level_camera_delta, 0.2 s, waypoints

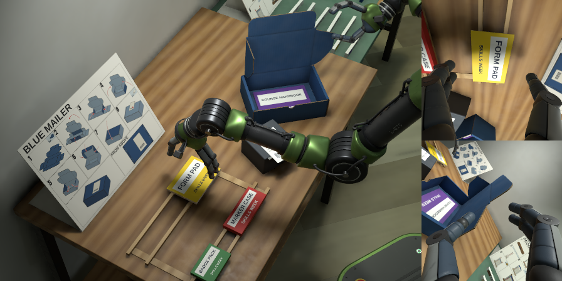R 380 1204 1490, -99 8 -12, -13 -84 52, 59, tips 0 -39 145, 12 37 146, -12 38 146. L -58 1341 1058, 0 100 0, -86 0 50, 125, tips 0 72 145, 12 -70 146, -12 -70 147. Base. Camera 1444, 0 76 65, 100 0 0

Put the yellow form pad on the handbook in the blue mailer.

R500500500500500500501t500500500i500500500m500500500 L504529500500500500499i500500500m500501500 B500500500
